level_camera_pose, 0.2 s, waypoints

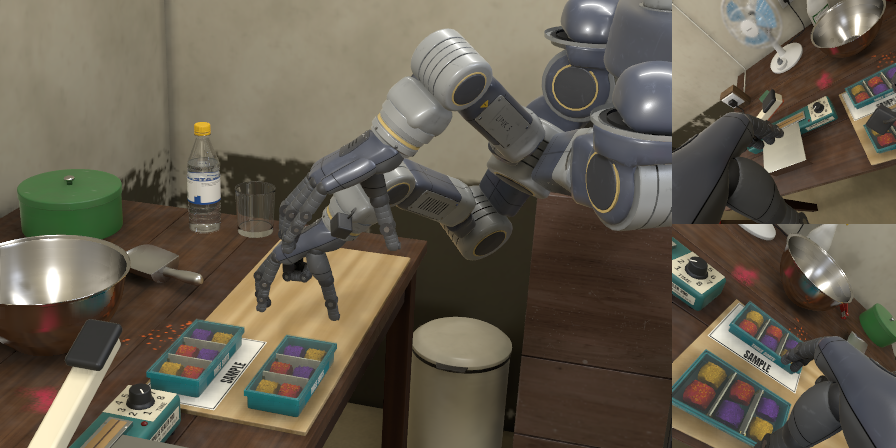R -39 669 1348, 0 100 0, -96 0 29, 90, tips 15 -6 125, 24 100 126, 6 99 126, -10 40 66, -21 39 60. L 17 468 1122, 0 100 0, 100 0 -7, 96, tips 15 12 123, 21 -106 124, 4 -106 125, -13 -107 122, -28 -104 102. Camera 793, 1 37 93, 100 -2 0
R490667587500600500404500529090t500500500i500500500m500500500r500500500l500500500 L504617530500600500600500493096t500500500i500500500m500500500r500500500l500500500

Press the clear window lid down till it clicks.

R497656604500600500404500529096t500494499i500505499m500507499l501501500 L504617531
